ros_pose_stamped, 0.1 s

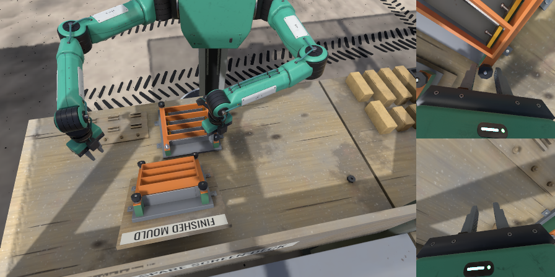R 720 -458 116, 0 0 -100, -83 56 0, 31. L 622 -8 79, 0 0 -100, -55 84 0, 37. Base. Camera 1188 -58 953, -54 2 -84, 1 100 1
right_pose: {position: {x: 0.7201, y: -0.4576, z: 0.1165}, orientation: {x: -0.467, y: 0.884, z: 0.001, w: 0.003}}
right_gripper: {position: 0.0309}
left_pose: {position: {x: 0.6223, y: -0.0076, z: 0.0789}, orientation: {x: -0.286, y: 0.958, z: 0.000, w: 0.003}}
left_gripper: {position: 0.0368}
base: {forward: 0.0000, left: 0.0000, turn_left: 0.000}

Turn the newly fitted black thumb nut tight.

right_pose: {position: {x: 0.7202, y: -0.4577, z: 0.1164}, orientation: {x: -0.466, y: 0.885, z: 0.001, w: 0.003}}
left_pose: {position: {x: 0.6224, y: -0.0079, z: 0.0789}, orientation: {x: -0.286, y: 0.958, z: 0.001, w: 0.002}}
left_gripper: {position: 0.0000}
base: {forward: -0.0001, left: 0.0000, turn_left: 0.000}
